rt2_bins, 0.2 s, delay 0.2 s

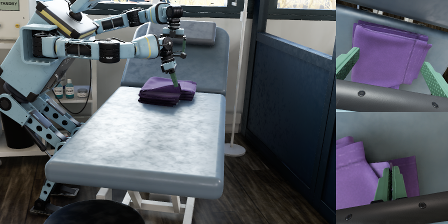R 702 -78 817, 34 -1 -94, 0 -100 1, 4. L 647 164 942, 0 1 -100, 100 1 0, 110. Base. Camera 924 -2128 1358, -12 94 -32, 99 14 4

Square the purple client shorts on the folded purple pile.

0 128 126 129 128 128 128 103 128 128 128 128 128 128 0 128 128 128
